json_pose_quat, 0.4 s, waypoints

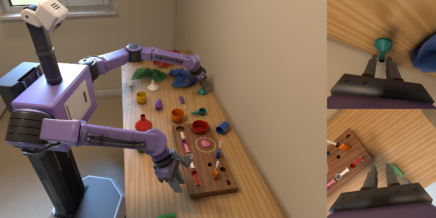R 606 -275 134, 41 -5 -91, -16 -99 -2, 26. L 676 521 61, 40 31 -86, -62 79 0, 29. Base. Camera 634 -765 844, -13 78 -61, 99 16 0
{"right": {"position": [0.606, -0.275, 0.134], "rotation": [0.007, 0.974, -0.080, 0.211], "gripper": 0.026}, "left": {"position": [0.676, 0.521, 0.061], "rotation": [0.246, -0.316, 0.912, 0.083], "gripper": 0.029}, "base": [0.000, 0.000, 0.000]}

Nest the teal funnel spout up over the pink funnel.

{"right": {"position": [0.606, -0.276, 0.133]}, "left": {"position": [0.676, 0.520, 0.044], "rotation": [0.246, -0.316, 0.913, 0.084]}}
